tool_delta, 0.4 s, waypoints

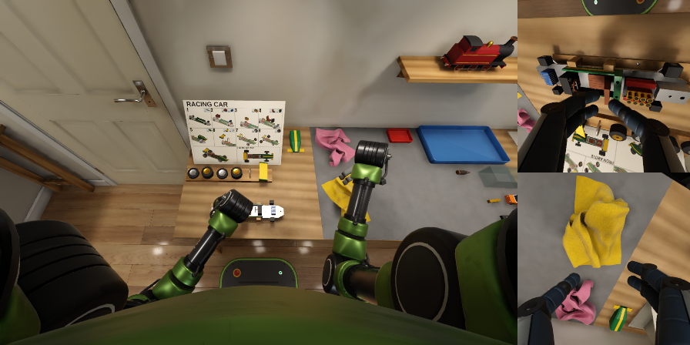R 367 724 368, -7 100 6, -90 -3 -44, 67, tips 0 -43 146, 12 41 147, -12 41 147. L -78 787 263, 25 93 29, -97 22 11, 12, tips 0 15 145, 12 -14 147, -12 -14 147. Base. Head 0 62. Camera 1684, 0 88 47, 100 0 0

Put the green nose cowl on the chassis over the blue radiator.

R379520544502485520501t500500500i500500500m500500500 L504530467510530559501t500500500i500499500m500500500 B500501500 E498499
